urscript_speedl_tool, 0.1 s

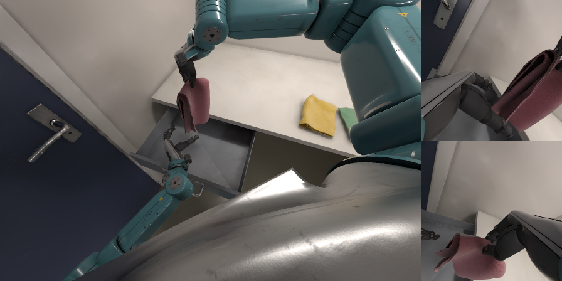R -76 304 427, 0 100 1, -64 0 77, 3, tips 12 30 125, 21 47 125, 3 49 127. L -107 462 325, 41 21 89, 91 0 -42, 95, tips 15 8 124, 21 -102 126, 4 -102 126. Base. Head -25 58. Camera 1358, 0 85 53, 100 0 0

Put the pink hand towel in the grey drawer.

speedl(in_tool([0.000, 0.000, 0.000, 0.01, -0.03, 0.33]), a=5) # right
rq_move(255) # right
set_thumb([0.000, 0.000, 0.000]) # right
set_index([0.000, 0.000, 0.000]) # right
set_middle([0.000, 0.000, 0.000]) # right
speedl(in_tool([-0.001, -0.005, -0.013, 0.00, 0.00, 0.00]), a=5) # left
rq_move(3) # left
set_thumb([0.000, 0.000, 0.000]) # left
set_index([0.000, 0.000, 0.000]) # left
set_middle([0.000, 0.000, 0.000]) # left
set_base([0.000, 0.000, 0.00])
set_head([0.00, 0.00])
